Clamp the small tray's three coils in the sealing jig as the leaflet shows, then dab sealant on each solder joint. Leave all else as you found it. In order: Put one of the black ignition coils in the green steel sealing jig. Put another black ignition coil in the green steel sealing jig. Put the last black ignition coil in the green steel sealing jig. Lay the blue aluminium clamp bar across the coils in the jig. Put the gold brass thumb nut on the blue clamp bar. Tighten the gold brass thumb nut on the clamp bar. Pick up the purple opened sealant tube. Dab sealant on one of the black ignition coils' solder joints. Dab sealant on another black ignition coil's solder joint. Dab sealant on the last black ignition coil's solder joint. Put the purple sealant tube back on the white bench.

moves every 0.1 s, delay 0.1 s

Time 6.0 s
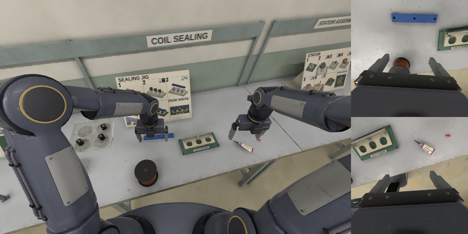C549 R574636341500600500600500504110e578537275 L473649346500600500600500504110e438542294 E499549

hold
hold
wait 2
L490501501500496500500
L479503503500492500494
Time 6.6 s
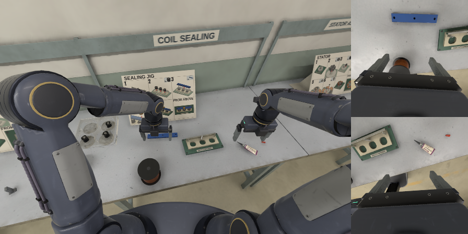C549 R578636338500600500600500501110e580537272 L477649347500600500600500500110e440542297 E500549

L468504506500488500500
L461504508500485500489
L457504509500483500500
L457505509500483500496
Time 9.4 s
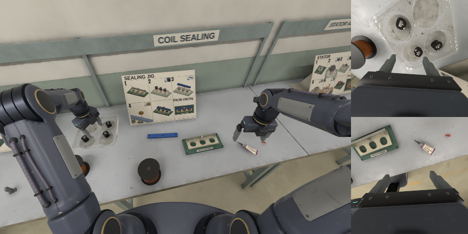C549 R578636338500600500600500501110e580537272 L392659366500600500537500593074e416556305 E500549

L500499499
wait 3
L500499498
L500498498
hold
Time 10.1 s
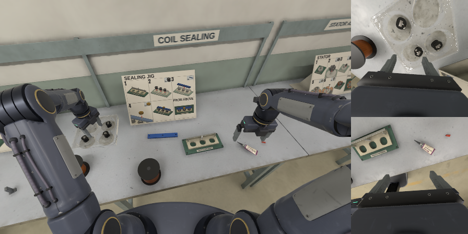C549 R578636338500600500600500501110e580537272 L392659366501600500537500593070e416556305 E500549

hold
hold
L498501499500496500503
L495502499500492500496
L492504500500488500500
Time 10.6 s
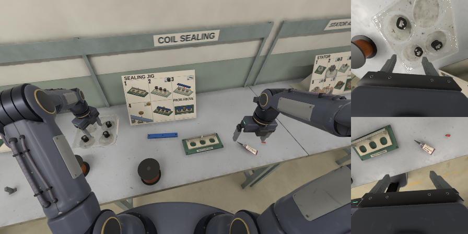C549 R578636338500600500600500501110e580537272 L392659366501600500537500593070e416556305 E500549

L490505500500485500494
L488505499500483500500
L488504499501482500488
L489504499500483500500
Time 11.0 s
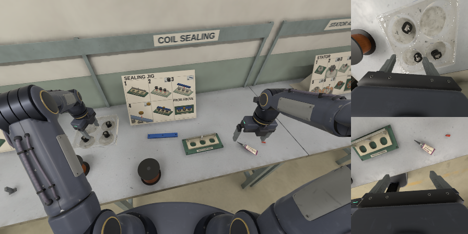C549 R578636338500600500600500501110e580537272 L388661366500600500519500598073e415558307 E500549

L489504499500483500500
L489505500500483501500
L490505499500483501495
L490505499500483500500
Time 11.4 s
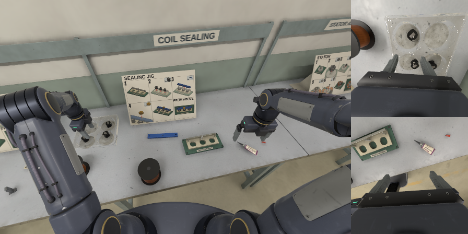C549 R578636338500600500600500501110e580537272 L383663366500600500493500600061e415561309 E500549

L488504499501483500500
L488505499501483500500
L489505499500483500495
L489505499500483500500
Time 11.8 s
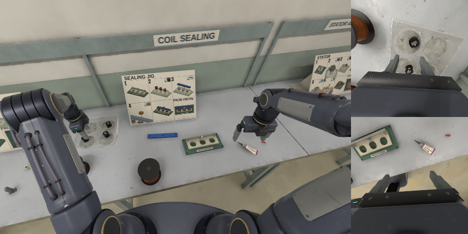C549 R578636338500600500600500501110e580537272 L378666365500600501465499594056e414564311 E500549

L489505500500483500500
L489505500500483501500
L489505500500483501496
L490504500500485500500
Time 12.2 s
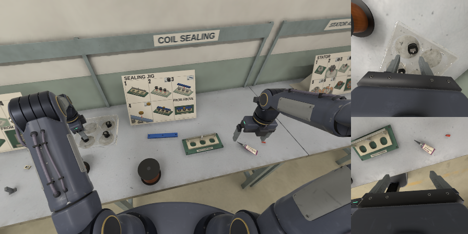C549 R578636338500600500600500501110e580537272 L373668366500600500443500582051e413567313 E500549

L491504500500487500500
L493502499501490500500
L496502499501493500500
L498500499500496500500
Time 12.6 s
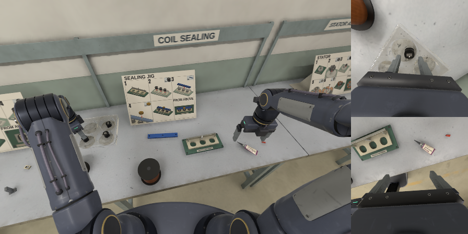C549 R578636338500600500600500501110e581537272 L369670366500600500428500569047e412570315 E500549

L499500499500499500503
hold
L500499499
hold
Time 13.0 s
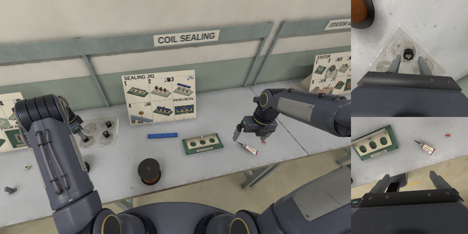C549 R578636338500600500600500501110e580537272 L369671366500600500426500567047e412571315 E500549

L501499499500500500496
hold
L500499499
hold
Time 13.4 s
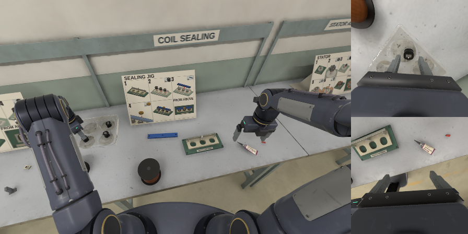C549 R578636338500600500600500501110e580537272 L369671366500600500426500567046e412571315 E500549

hold
L503500497500499500500
L506500495500498501495
L508502493500497501500
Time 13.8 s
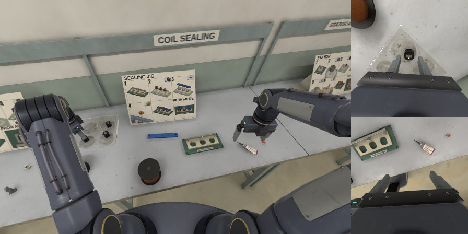C549 R578636338500600500600500501110e581537272 L369671365500600500425500566041e412571315 E500549

L508504493500496500500
L505505495500496500500
L503505497500497500500
L502505498
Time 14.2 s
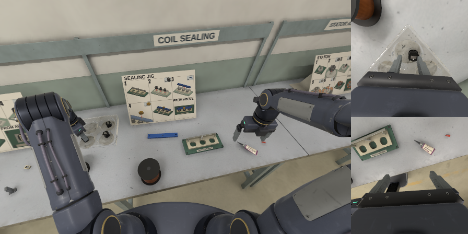C549 R578636338500600500600500501110e580537272 L372672363499600500422499563041e414569315 E500549

L501504499500500500503
hold
L500500499
hold
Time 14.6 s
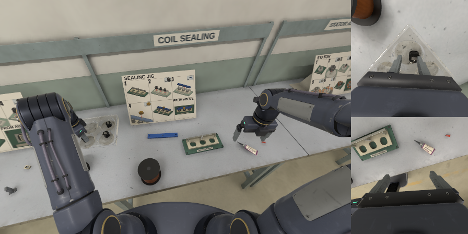C549 R578636338500600500600500501110e580537272 L372674363499600500421499562044e414570315 E500549

L500499499500500500496
hold
hold
hold
hold
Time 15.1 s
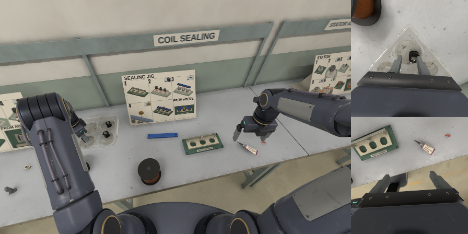C549 R578636338500600500600500501110e580537272 L372674363499600500421499562040e414570315 E500549

L501500499
hold
L500500499
hold
L500500499
L500500500
hold
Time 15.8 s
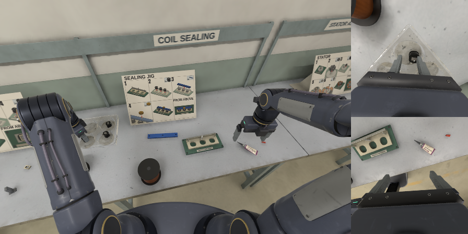C549 R578636338500600500600500501110e580537272 L372675363499600500421499562040e414570315 E500549

L500499499
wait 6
L501500500
L501500499
hold
L502500498
L502500498
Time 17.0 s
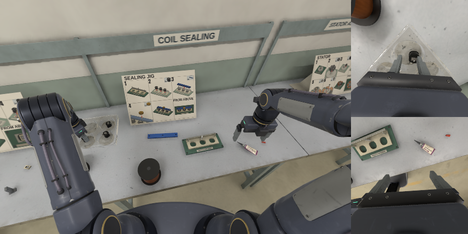C549 R578636338500600500600500501110e580537272 L372675363499600500421499562040e414570316 E500549

L502500498
L502500498
L502500498
L502500498
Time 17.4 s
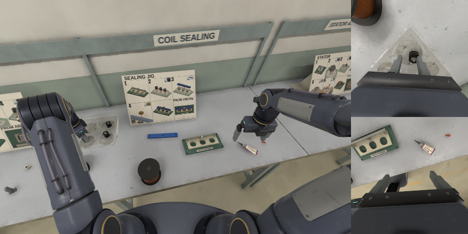C549 R578636338500600500600500501110e580537272 L373675363499600500421499562040e414569315 E500549

L502500498
L502500498
L502500498
L502500497
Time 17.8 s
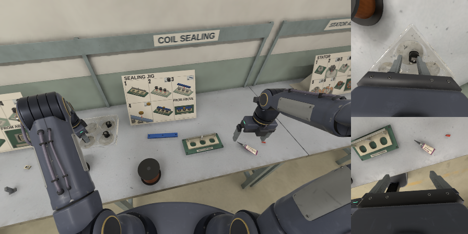C549 R578636338500600500600500501110e580537272 L373675362499600500421499562040e414569315 E500549

hold
L502500498
hold
L502499498
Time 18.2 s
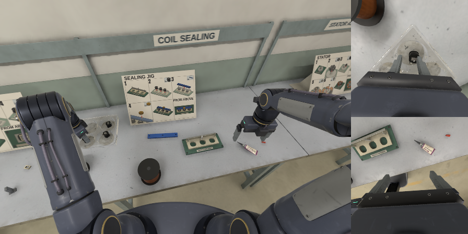C549 R578636338500600500600500501110e580537272 L374675362499600500421499562040e415568315 E500549

hold
hold
hold
L500498499
L499497500
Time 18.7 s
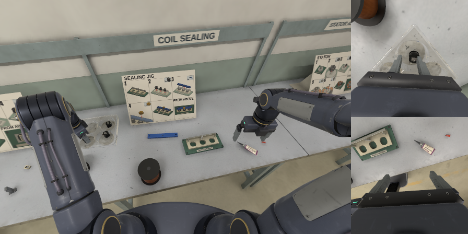C549 R578636338500600500600500501110e580537272 L374675361499600500421499562040e415568315 E500549

L498496501
L497497501
L496499502
L496499503
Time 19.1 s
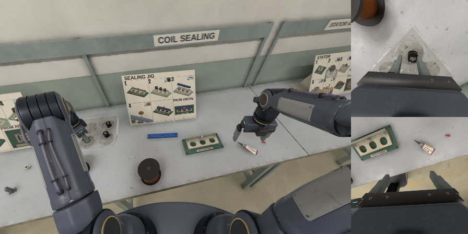C549 R578636338500600500600500501110e580537272 L373674362499600500421499562040e414568315 E500549

L496500503
L497500503
L498502502
L499504500
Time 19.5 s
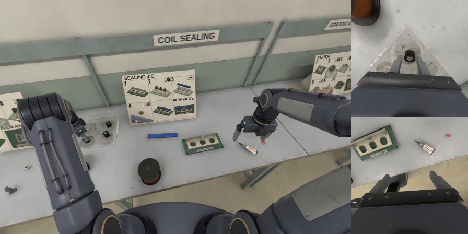C549 R578636338500600500600500501110e580537272 L372674364499600500421499562040e414570316 E500549

L500505499
L500504499
L501504499
L500504499
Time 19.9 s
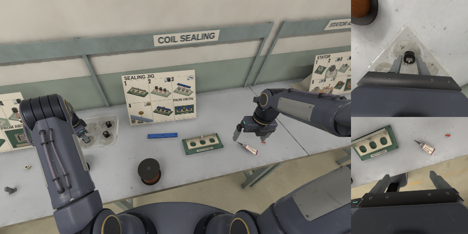C549 R578636338500600500600500501110e580537272 L371677364499600500421499562040e413571316 E500549

L501503499
hold
hold
hold
L500500499501500500497
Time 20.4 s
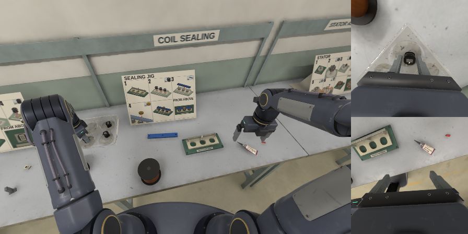C549 R578636338500600500600500501110e580537272 L372678364499600500421499562040e413572317 E500549

hold
L500499499
L500499499500500500497
hold
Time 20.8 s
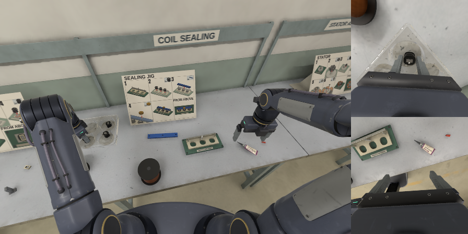C549 R578636338500600500600500501110e580537272 L372678364499600501421499562034e413572316 E500549

L500499499500500500497
hold
L501499499500500500497
hold
L500499500500500500497
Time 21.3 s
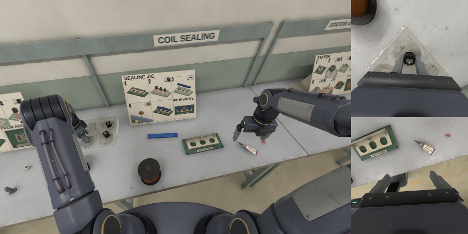C549 R578636338500600500600500501110e580537272 L371678364499600501421499562031e413572316 E500549

hold
L500499499500500500497
hold
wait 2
R504503500500496500496 L501487499
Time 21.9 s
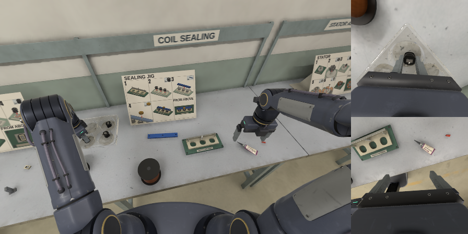C549 R578636338500600500600500501110e580537272 L371678364499600500421499562031e413572317 E500549

R508506502500492500490 L501475499
R512510504500488500500 L505467499500504500500
R514512505500486500483 L511467499500509500500
R515513505500484500500 L522470499500513500500
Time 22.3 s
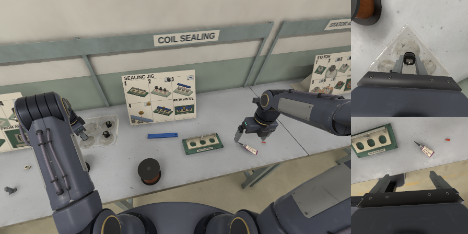C549 R580638339500600500600500508110e581538274 L372672364499600501422499562031e414567314 E500549

R515513505501483500493 L530477498500516500500
R515513505501483500500 L534485497500517500500
R516513505500484500494 L534491497500517500500
R516513506500484500500 L536495497499517500500
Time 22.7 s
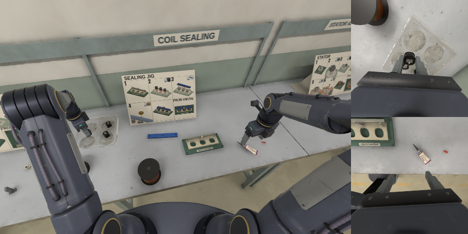C549 R586644342500600500595500532086e584540278 L381661364499600501436499577031e420558309 E500549

R516514506500484500493 L537497497499517500500
R515514505501484500500 L538497496500516499500
R515514505501484500494 L541497496500517499500
R516513505500484499500 L543497497500517500500
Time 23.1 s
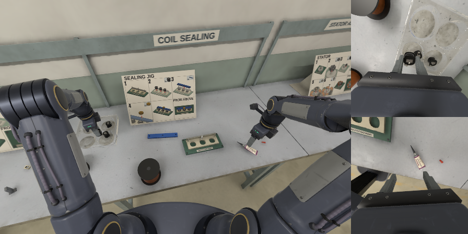C549 R593651345500600500583500556073e587544283 L398659363500600501459499591031e425552306 E500549

R515513505500484499495 L543496498500516500500
R513511504501485500500 L543497497500516500500
R511510503500487500500 L544498497500517500500
R508507502500491500500 L545498497500517500500
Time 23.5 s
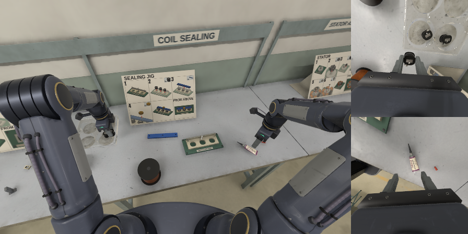C549 R599656347500600500570500572062e591548287 L414658362500600501480499598031e431548304 E500549

R505505501500494500500 L545498498500517499500
R503502500501497500500 L544499498500517499500
R501500500501499500503 L545499498500517500500
R500499499500500500500 L545500497500517500500
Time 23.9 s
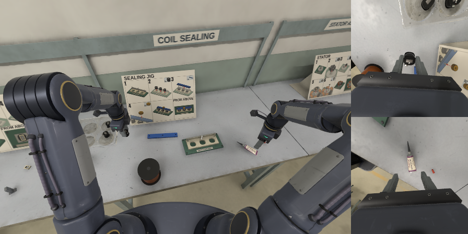C549 R602659348500600500560500580062e593550288 L435657361500600501508499600031e438546303 E500549

R499499499 L545500497500516500500
L546499497500517499500
R499499499500500500503 L547498497500517499500
R500499499500500500495 L547498497500517500500
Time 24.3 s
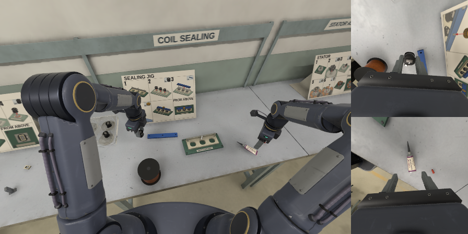C549 R602659348500600500560500580065e593550289 L455658361500600501532499595031e445546303 E500549

L546499498500516500500
L546499498500515500500
L547499498500515500500
L548500499500515499500e519508507
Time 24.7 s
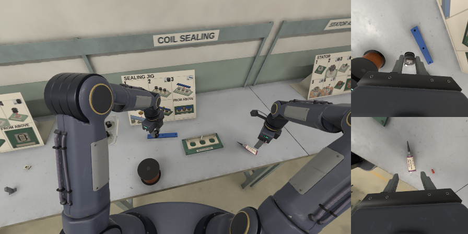C549 R602659348500600500560500580060e593550289 L475657360500600500554500584031e454547305 E500549

L549501499500515499500
L550501498500515500500
L552501498501515500500
L551500499501515499500
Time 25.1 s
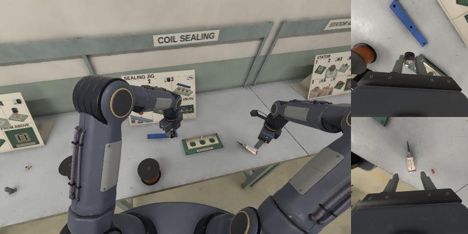C549 R602659348500600500560500580060e593550289 L493658360500600500569500572031e464551307 E500549

L551500500500515499500
L550501501500515500500
L547502501500514500500
L546502501500514499500
